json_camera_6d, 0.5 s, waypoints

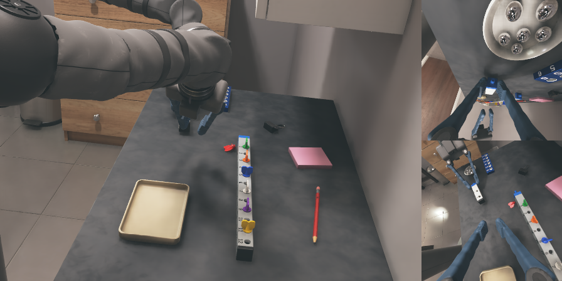R -33 -35 963, -6 38 92, 95 31 -7, 21. L -67 -87 1191, 0 96 -29, 99 3 10, 24. Camera 525, 8 -88 -47
{"right": {"position": [-0.033, -0.035, 0.963], "rotation": [0.314, -0.872, 0.375, 0.947, 0.313, -0.065], "gripper": 0.021}, "left": {"position": [-0.067, -0.087, 1.191], "rotation": [-0.109, 0.283, 0.953, 0.994, 0.034, 0.104], "gripper": 0.024}}

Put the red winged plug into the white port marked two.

{"right": {"position": [-0.018, -0.045, 0.986], "rotation": [0.381, -0.924, -0.041, 0.924, 0.382, -0.033], "gripper": 0.030}, "left": {"position": [-0.067, -0.093, 1.202], "rotation": [-0.111, 0.281, 0.953, 0.994, 0.035, 0.106], "gripper": 0.000}}
